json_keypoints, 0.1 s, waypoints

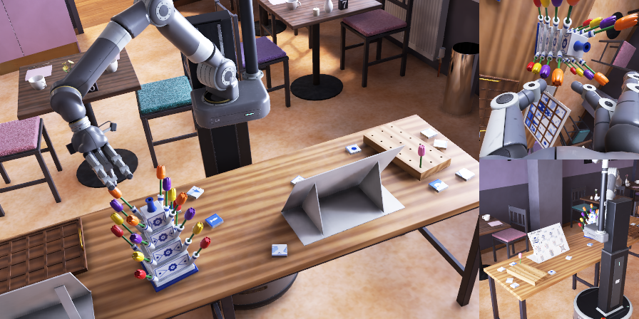R 490 -420 384, 35 22 -91, 80 45 41, 47, tips 0 -36 176, 30 118 162, 0 34 179, -30 114 165. Base. Camera 1730 -144 1296, -79 9 -60, 19 98 -10
{"arm": {"points": [448.9, -446.1, 493.3, 463.9, -435.0, 370.2, 516.9, -405.2, 397.3], "thumb": [0.0, -36.1, 176.3], "index": [30.3, 118.4, 162.4], "middle": [0.0, 33.8, 178.7], "ring": [-30.3, 114.0, 165.5]}, "base": [0.0, 0.0, 0.000]}

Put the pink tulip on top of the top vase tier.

{"arm": {"points": [439.2, -395.0, 511.0, 453.4, -384.0, 387.6, 507.5, -353.6, 415.2], "thumb": [0.0, -36.8, 176.1], "index": [30.3, 124.2, 157.6], "middle": [0.0, 34.2, 178.6], "ring": [-30.3, 124.2, 158.0]}}
